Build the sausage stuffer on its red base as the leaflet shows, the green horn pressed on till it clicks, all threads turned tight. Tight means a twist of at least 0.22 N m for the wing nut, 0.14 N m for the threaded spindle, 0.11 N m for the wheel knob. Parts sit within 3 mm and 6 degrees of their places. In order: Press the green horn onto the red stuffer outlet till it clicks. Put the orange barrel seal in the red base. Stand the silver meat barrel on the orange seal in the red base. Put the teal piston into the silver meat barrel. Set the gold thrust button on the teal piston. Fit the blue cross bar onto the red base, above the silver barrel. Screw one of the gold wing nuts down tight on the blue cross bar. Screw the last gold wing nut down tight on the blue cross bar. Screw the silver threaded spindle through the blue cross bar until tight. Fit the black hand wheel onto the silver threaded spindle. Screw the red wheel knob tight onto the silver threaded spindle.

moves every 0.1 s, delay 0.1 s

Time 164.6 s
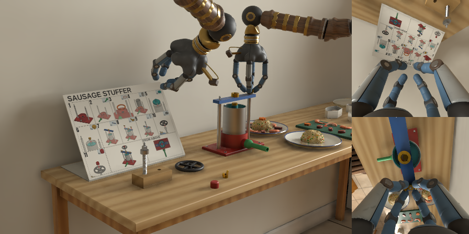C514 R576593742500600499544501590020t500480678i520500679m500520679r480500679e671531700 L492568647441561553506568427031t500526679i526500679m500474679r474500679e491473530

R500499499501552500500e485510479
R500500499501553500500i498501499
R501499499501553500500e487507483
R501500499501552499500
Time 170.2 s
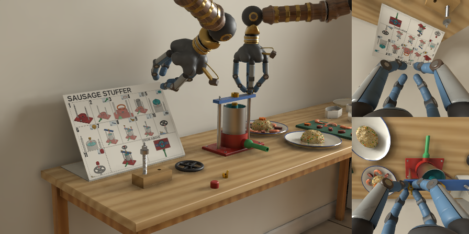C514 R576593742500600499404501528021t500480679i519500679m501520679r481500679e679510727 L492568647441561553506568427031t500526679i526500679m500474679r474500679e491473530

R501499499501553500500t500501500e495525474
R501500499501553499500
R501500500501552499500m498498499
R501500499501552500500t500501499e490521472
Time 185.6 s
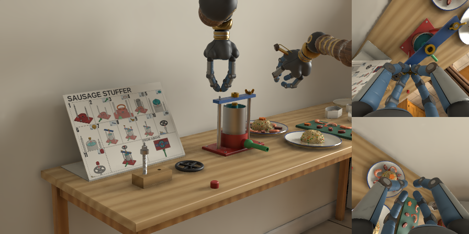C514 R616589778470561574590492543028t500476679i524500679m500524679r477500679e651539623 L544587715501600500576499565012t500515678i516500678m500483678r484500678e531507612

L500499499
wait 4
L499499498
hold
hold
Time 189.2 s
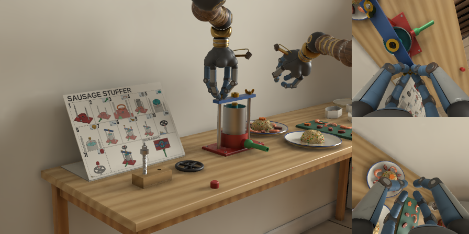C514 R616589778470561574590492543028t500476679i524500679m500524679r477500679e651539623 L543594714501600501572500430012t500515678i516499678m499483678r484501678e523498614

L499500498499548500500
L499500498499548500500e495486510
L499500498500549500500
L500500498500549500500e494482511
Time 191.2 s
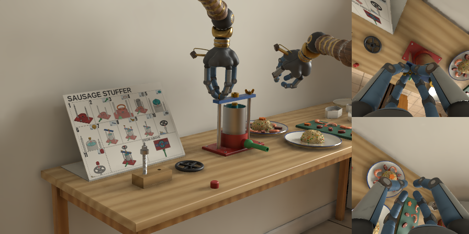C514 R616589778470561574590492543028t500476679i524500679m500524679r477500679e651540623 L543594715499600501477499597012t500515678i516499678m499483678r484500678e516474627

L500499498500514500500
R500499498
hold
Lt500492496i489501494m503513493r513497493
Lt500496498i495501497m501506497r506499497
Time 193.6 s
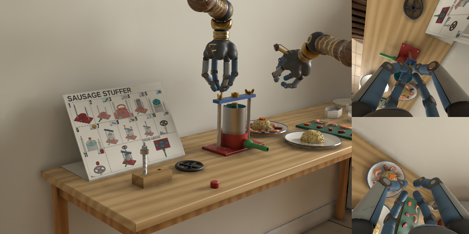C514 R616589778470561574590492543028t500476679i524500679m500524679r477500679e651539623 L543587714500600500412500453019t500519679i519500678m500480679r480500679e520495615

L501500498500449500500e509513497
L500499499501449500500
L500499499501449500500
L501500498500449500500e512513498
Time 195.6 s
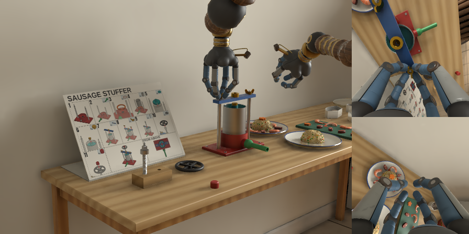C514 R616589778470561574590492543028t500476679i524500679m500524679r477500679e651539623 L543593714499600500579501439019t500519679i520499679m500480679r480501679e535511611

L500499499500550500500r501498500e486487505
L500499499500550500500r501498499
L500499499500550500500i499502499r501497499
L500499498499549500500i499502499e489486506
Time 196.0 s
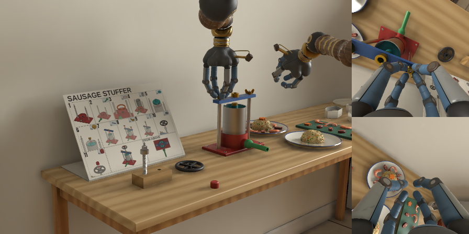C514 R616589778470561574590492543028t500476679i524500679m500524679r477500679e651539623 L543593715499600501515501401019t500519679i521500679m500480679r480501679e530507612

L500499498499549500500
L500499499500550500500r500498500
L500499499500550500500i498502499e490485506
L500498498500550500500r500499500
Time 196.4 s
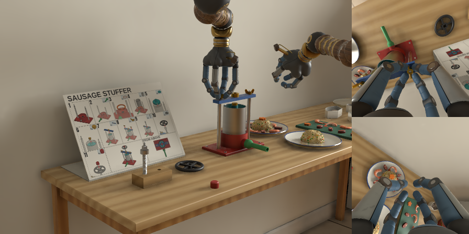C514 R616589778470561574590492543028t500476679i524500679m500524679r477500679e651539623 L543594715499600501443500418019t500519679i520500679m500480679r480499679e525501614

L500499498500550500500
L500499498499550500500e492485508
L500499499499550500500
L500499499500549500500r501500500
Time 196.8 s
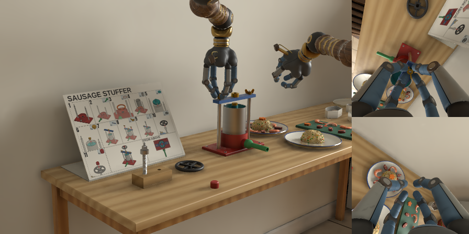C514 R616589778470561574590492543028t500476679i524500679m500524679r477500679e651540623 L543594714499600500402499481019t500519679i520500679m500480679r480499679e521495616

L500498499500549500500e494486506
L500498498500550500500
L500499499500550500500r501500500
L500499499500550500500e497487507
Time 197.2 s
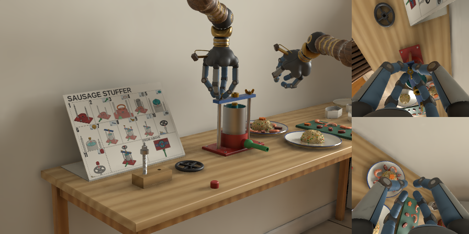C514 R616589778470561574590492543028t500476679i524500679m500524679r477500679e651540623 L543594714499600500415499553019t500519679i520500679m500480679r480500679e519489618

L501499499500549500500i499503500r501500500
L500499499500548500500
L501499498500548500500r501500499e496486509
L500499498500548500500i499502500e496482510
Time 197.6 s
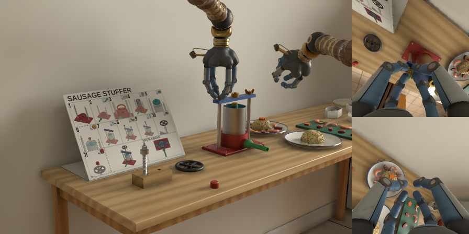C514 R616589778470561574590492543028t500476679i524500679m500524679r477500679e651539623 L543594714499600500474500597019t500519679i520501679m500480679r480500679e517483621

L500499499500543500500
L500499499500525500500i499501500
L501499498500508500500
hold
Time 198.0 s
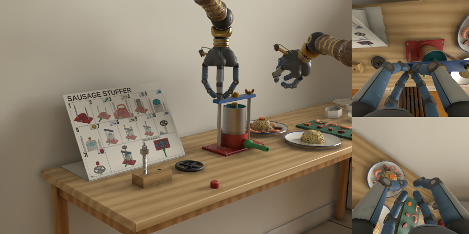C514 R616589778470561574590492543028t500476679i524500679m500524679r477500679e651539623 L543594714499600500515500599019t500519679i519501679m500480679r480501679e516480623

L500499499i499500499r502499499
L500496499
L500486498
L500479498500495500500r502498499
L501484499500478500500i500501500e499506495
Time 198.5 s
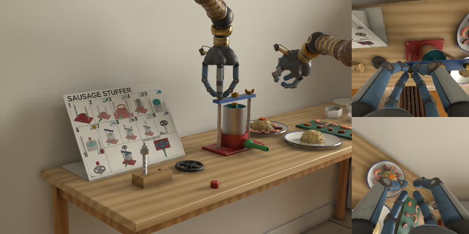C514 R616589778470561574590492543028t500476679i524500679m500524679r477500679e651539623 L543590714499600500513500599019t500519679i519501678m500480679r480500679e514478622

L501494499500461499500i501499500r500500501e505518492
L501499498500453499500r499501501
L500500498500451500500
L501500499500452501500
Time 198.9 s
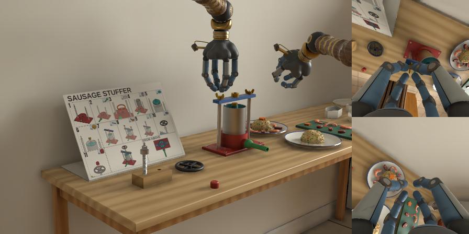C514 R616589778470561574590492543028t500476679i524500679m500524679r477500679e651539623 L543587714500600500456500590019t500519679i519500678m500480679r481500679e516485618

L500500499500452500500e505511497
L501500498500452500500
L500499498500451500500
L501499499501450500500
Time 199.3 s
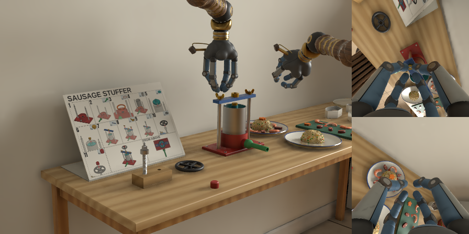C514 R616589778470561574590492543028t500476679i524500679m500524679r477500679e651539623 L543587714500600500407500537019t500519679i520500678m500480679r481500679e518491616

L500499499500450501500e508512497
L501500499500450500500
L501500499500450500500
L501500498500450500500e510512498
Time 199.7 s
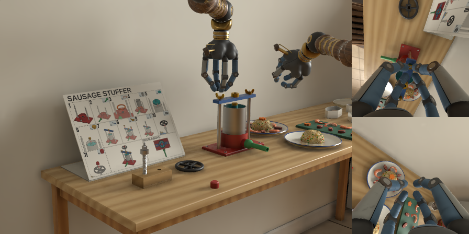C514 R616589778470561574590492543028t500476679i524500679m500524679r477500679e651540623 L543587714500600500407500462019t500519679i520500678m500480679r481500679e522498614

L501499498500450500500
L500498499500450500500
L500500499500450500500e511513498
L500500499500450501500
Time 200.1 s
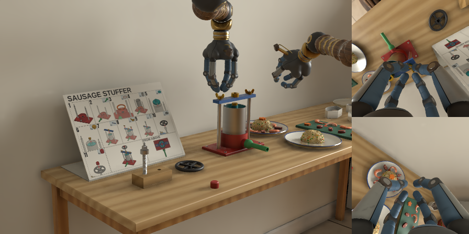C514 R616589778470561574590492543028t500476679i524500679m500524679r477500679e651540623 L543587714500600500460500408019t500519679i520500678m500480679r481500679e526503612

L501499499501450501500
L501499498501450500500e512511498
L501499498500450500500
L500499498500450500500
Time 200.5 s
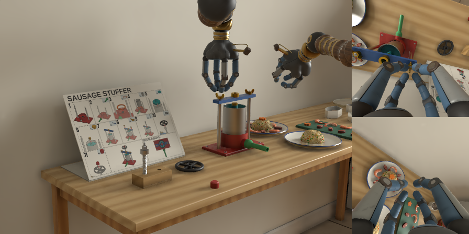C514 R616589778470561574590492543028t500476679i524500679m500524679r477500679e651539623 L543587714500600500535500406019t500519679i520500678m500480679r481500679e532509611

L501500499500449500500
L501499499501448500500e513510500
L501499499501448501500
L500500498500449501500
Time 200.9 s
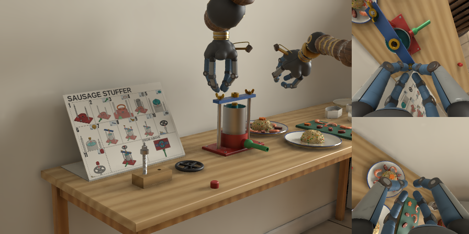C514 R616589778470561574590492543028t500476679i524500679m500524679r477500679e651539623 L543587715500600500591500458019t500519679i520500678m500480679r481500679e538514610

L500508498500466500500
L500517499
L500515499501515501500e497497502
L500508498500538501500e489492502
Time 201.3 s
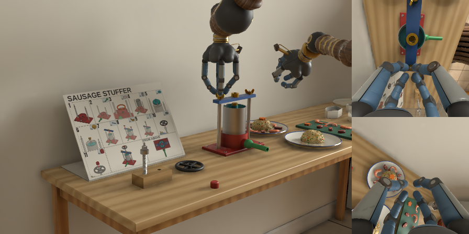C514 R616589778470561574590492543028t500476679i524500679m500524679r477500679e651539623 L543592715500600500600500494019t500519679i520500678m500480679r481500679e542516610

L499502498500549500500e486490503
L500501498500552500500m501500500
L500500498500552500500e485488503
L500499498500552500500
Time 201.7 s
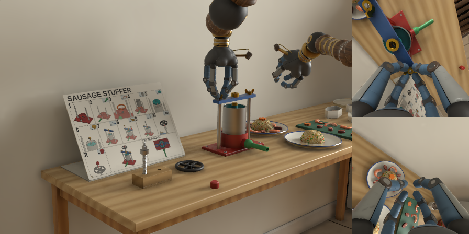C514 R616589778470561574590492543028t500476679i524500679m500524679r477500679e651540623 L543594715499600500570501429020t500520679i520500678m499480679r481500679e536512611

L499499499500552499500
L500499499499551499500e487485506
L500499499500550500500
L500499498500549500500
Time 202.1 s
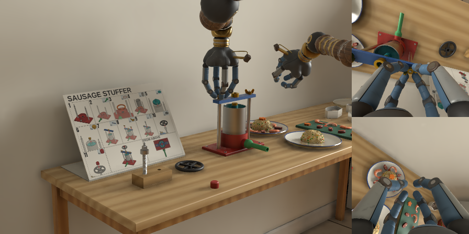C514 R616589778470561574590492543028t500476679i524500679m500524679r477500679e651540623 L543594715500600500499500400020t500520679i520500678m500480679r481500679e530507612

L500499498500550500500e489485506
L500498499500550500500
L500499499500550500500
L500499499500550500500e491485507
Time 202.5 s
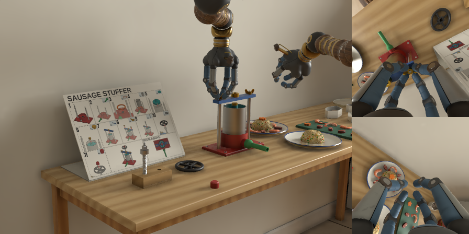C514 R616589778470561574590492543028t500476679i524500679m500524679r477500679e651539623 L543594714499600501431500428020t500520679i520500678m500480679r481500679e525501614

L500499499500550500500
L500499498500550500500
L500499498500550500500
L500499499499550500500e494485508
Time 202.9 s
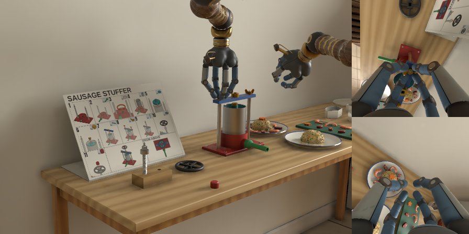C514 R616589778470561574590492543028t500476679i524500679m500524679r477500679e651539623 L543594714500600501400500496020t500520679i520500678m499480679r481500679e522495616

L500498499500549500500t500500499
L501499499500549500500m502502499
L501499498500550500500e496487508
L500499498500550500500e495483509
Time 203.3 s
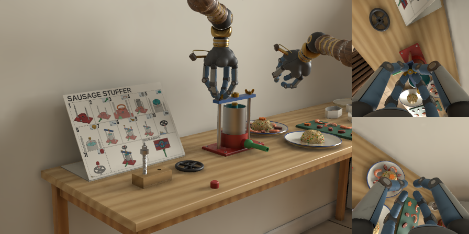C514 R616589778470561574590492543028t500476679i524500679m500524679r477500679e651539623 L543594715500600500425500566020t500520678i520500678m499480679r481500679e519489619

L500499499500550500500m503501500e492470516
L501499499500549500500e491455523
L500498499500548500500t500499500e495460522
L499498499500533500500
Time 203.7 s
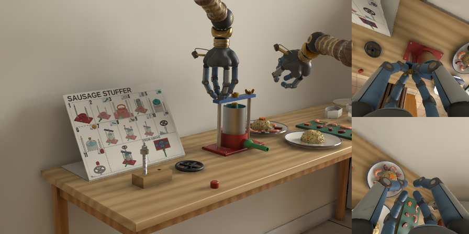C514 R616589778470561574590492543028t500476679i524500679m500524679r477500679e651539623 L543594715499600500491500600020t500520678i520500678m500480679r481500679e516474627

L499498498500513500500
hold
L500499498
hold
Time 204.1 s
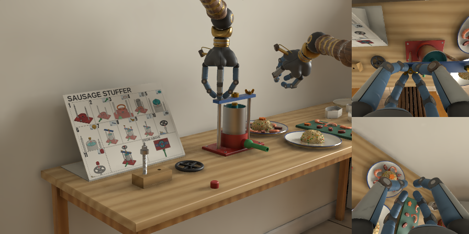C514 R616589778470561574590492543028t500476679i524500679m500524679r477500679e651540623 L543594714499600500511500599020t500520678i520500678m500480679r481500679e516473627

L500491499m502501499
L500480499e494488500
L501480499500485500500e495505490
L501490499500463499500m500501500e503536480
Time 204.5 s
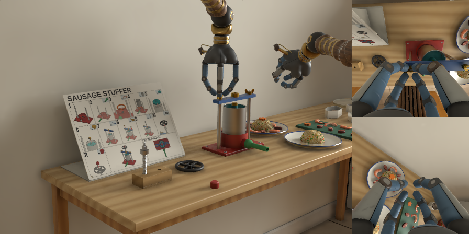C514 R616589778470561574590492543028t500476679i524500679m500524679r477500679e651539623 L543588715499600501508499600019t500520678i520500678m502481679r481500679e513472625

L501499497500451499500m499500500e508542481
L499500497500450500500m498499500
L501500498500451501500
L501500499500452501500
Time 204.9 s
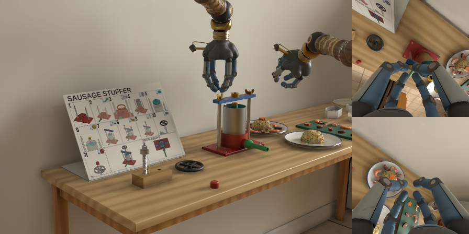C514 R616589778470561574590492543028t500476679i524500679m500524679r477500679e651539623 L543587714500600500441500581019t500520678i520500678m500481678r481500679e516484619

L501500499500452500500
L500499499501451500500e505511496
L501499498501450500500
L501499498500450500500
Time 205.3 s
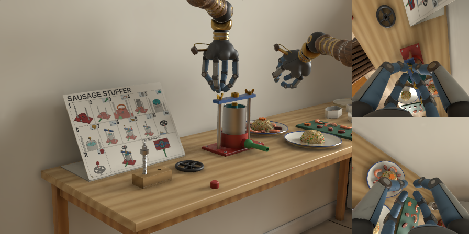C514 R616589778470561574590492543028t500476679i524500679m500524679r477500679e651539623 L543587715500600501402500520020t500520678i520500678m500480678r481500679e518490616

L501500499500450500500
L500500499500450500500e508512498
L500499499500450500500
L501499499500450500500
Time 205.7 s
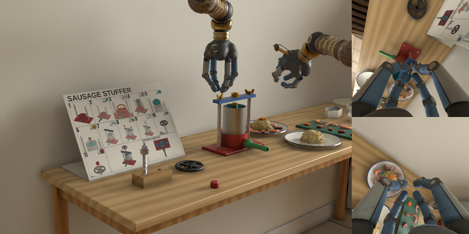C514 R616589778470561574590492543028t500476679i524500679m500524679r477500679e651540623 L543588714500600500416500446020t500520678i520500678m500480678r481500679e521497614

L501499498500450500500e510512498
L500500499501450500500
L500499499501450500500
L501500498500450500500e512512499
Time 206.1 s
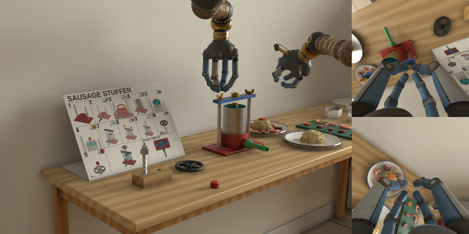C514 R616589778470561574590492543028t500476679i524500679m500524679r477500679e651539623 L543588715500600501477501403020t500520678i520500678m500480678r481500679e526503612

L501499498500450500500
L501499499500450500500
L501499499500450501500
L500500499500449501500e513510500
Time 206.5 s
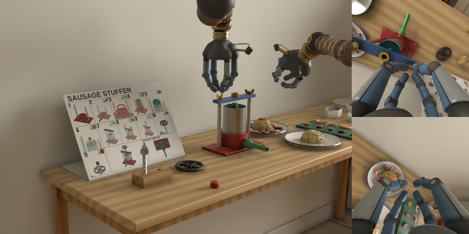C514 R616589778470561574590492543028t500476679i524500679m500524679r477500679e651539623 L543587714500600500551500414020t500520678i520500678m500480678r481500679e532509611

L500500498500448500500
L500499499501448500500
L501499498501448500500e514510500
L501505498500462501500
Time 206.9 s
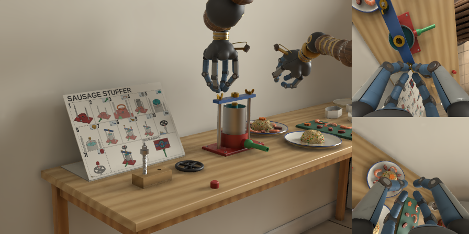C514 R616589778470561574590492543028t500476679i524500679m500524679r477500679e651539623 L543588714500600500597500476020t500519678i520500678m500480679r481500679e538514610

L500515499500483501500
L501517499500510500500
L500510499501534500500
L500503499501547500500e486490502
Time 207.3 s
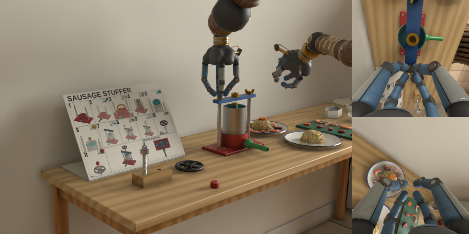C514 R616589778470561574590492543028t500476679i524500679m500524679r477500679e651539623 L543593715500600500599500486020t500519678i520500678m500480679r480500679e539514610

L500501498500551500500
L499499498500551500500
L500499498500551500500i499502500r500498499e486487504
L500499498500551500500
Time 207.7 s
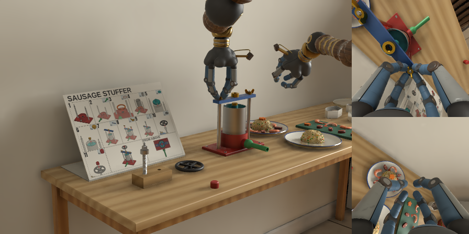C514 R616589778470561574590492543028t500476679i524500679m500524679r477500679e651539623 L543594714500600500561501421020t500519678i520499679m500480679r480502679e533509611

L500499499500550500500i499502500r500497499
L500499499500550500500i499502500e488485506
L500499499500551500500
L500499498499551500500r501498500
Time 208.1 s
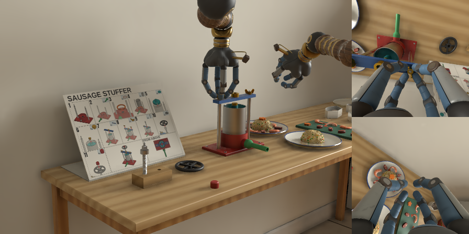C514 R616589778470561574590492543028t500476679i524500679m500524679r477500679e651539623 L543594715499600501489501401020t500519678i520500679m500480679r480500678e527504613

L500499498499550500500e490486507
L500499499500550500500i499502500
L500499499500551500500r501499500
L500499498500551500500e493485507
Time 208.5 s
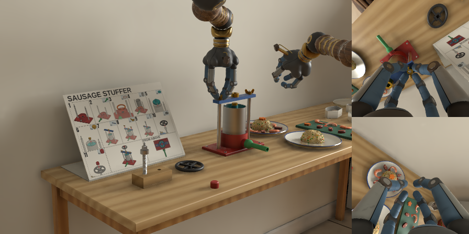C514 R616589778470561574590492543028t500476679i524500679m500524679r477500679e651540623 L543594715500600500423500437020t500519678i520500679m500480679r480499679e523498615

L500499498500549500500
L500499498500548500500i498502499r501500500
L500499499500548500500e494487508
L500499499500549500500
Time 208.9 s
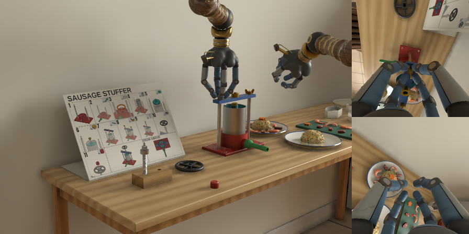C514 R616589778470561574590492543028t500476679i524500679m500524679r477500679e651539623 L543594714500600500400500507020t500519678i519500679m500480679r480499679e520492617

L500499499500549500500
L500499499500548500500e497488507
L500499499500548500500
L500499498500548500500i500502499r501500499
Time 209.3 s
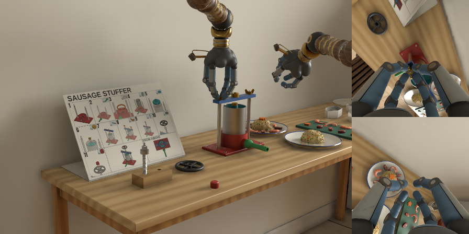C514 R616589778470561574590492543028t500476679i524500679m500524679r477500679e651539623 L543594714500600500431500572020t500519678i519500679m500480679r480500679e518487620

L501499498500548500500e495479512
L501499499500549500500e494461522
L500498499500547500500i500502500e497457527
L500498499500529500500e500472517
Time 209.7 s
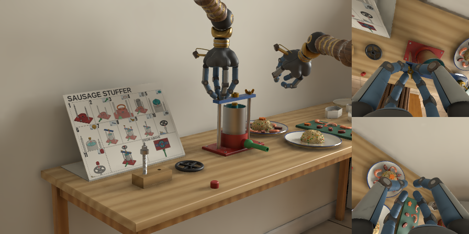C514 R616589778470561574590492543028t500476679i524500679m500524679r477500679e651539623 L543594714499600500498500600020t500519678i520500678m500480679r480501679e516473627

L500498499500510500500r501499500
Li499501500
hold
L500497498i499501500
